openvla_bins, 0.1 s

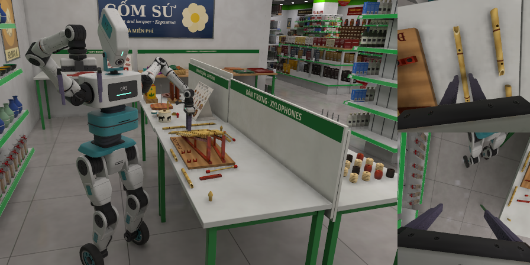R -468 -129 1290, -2 95 32, 93 -10 36, 128. L -73 -27 2335, -2 95 32, -28 -31 91, 31. Base. Camera 739, 2 -95 -31

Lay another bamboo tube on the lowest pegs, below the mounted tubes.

128 128 128 128 128 128 255 128 131 129 128 128 128 61 128 128 128
